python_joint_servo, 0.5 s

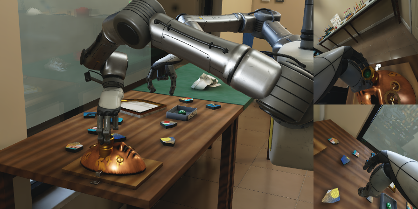R joints 72 89 -63 117 -108 67 -123, 564 -327 988, 0 0 -100, 100 -9 0, 57, tips 13 14 134, 26 87 135, 7 88 135, -11 43 71. L joints 114 16 -126 61 -53 94 -24, 613 32 922, 0 0 -100, 33 -94 0, 40, tips 14 -21 134, 25 -78 135, 7 -77 135, -11 -46 60. Torso joints 647. Base. Camera 46 1139 1389, 33 -90 -28, -94 -35 2
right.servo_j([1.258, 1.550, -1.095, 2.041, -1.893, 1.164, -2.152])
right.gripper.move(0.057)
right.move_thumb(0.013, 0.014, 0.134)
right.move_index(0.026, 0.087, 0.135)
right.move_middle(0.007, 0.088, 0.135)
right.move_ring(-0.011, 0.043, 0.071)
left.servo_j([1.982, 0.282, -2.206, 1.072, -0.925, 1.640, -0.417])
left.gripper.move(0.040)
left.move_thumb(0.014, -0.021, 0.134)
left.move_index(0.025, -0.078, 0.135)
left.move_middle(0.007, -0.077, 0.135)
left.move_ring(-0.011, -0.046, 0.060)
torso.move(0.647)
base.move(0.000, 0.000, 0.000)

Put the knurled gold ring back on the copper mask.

right.servo_j([1.257, 1.548, -1.096, 2.038, -1.894, 1.163, -2.152])
right.gripper.move(0.058)
right.move_thumb(0.012, 0.013, 0.134)
right.move_ring(-0.011, 0.044, 0.070)
left.servo_j([2.124, 0.418, -2.162, 1.551, -1.473, 1.168, -0.940])
left.gripper.move(0.025)
left.move_thumb(0.020, -0.061, 0.121)
left.move_index(0.023, -0.059, 0.129)
left.move_middle(0.007, -0.060, 0.129)
base.move(0.000, 0.000, -0.001)
